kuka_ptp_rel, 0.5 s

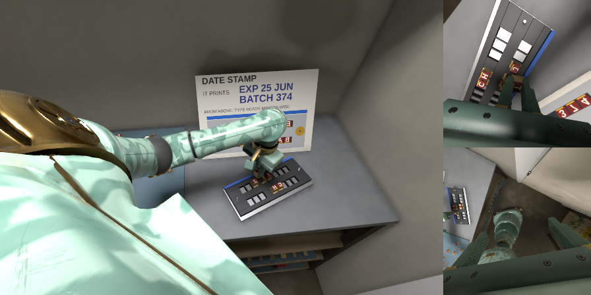R joints 145 40 -123 95 -90 112 -172, 428 -242 533, 2 0 -100, 0 -100 0, 110. L joints 28 29 -33 92 80 -123 -109, 434 249 82, -1 1 -100, 2 100 1, 15. Torso joints 457. Base. Head 46 51. Camera 85 55 669, 44 46 -77, 72 -70 0

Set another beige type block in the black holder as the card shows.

R: PTP_REL {A1 0.01, A2 -0.05, A3 0.03, A4 0.01, A5 0.01, A6 0.01, A7 0.05}
L: PTP_REL {A1 10.43, A2 -11.87, A3 -6.63, A4 -17.03, A5 -6.41, A6 5.42, A7 -14.92}
L: GRIP(0.0)
